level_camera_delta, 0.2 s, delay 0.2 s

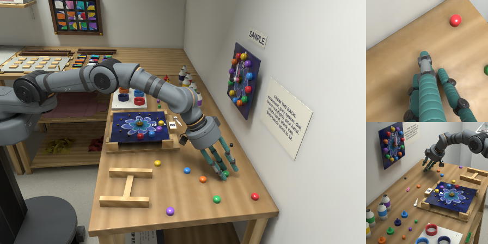R 187 578 642, 57 82 -10, 24 -28 -93, 42. Camera 591, 3 52 85, 100 -6 0

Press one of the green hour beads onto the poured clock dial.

R500501500500500500485
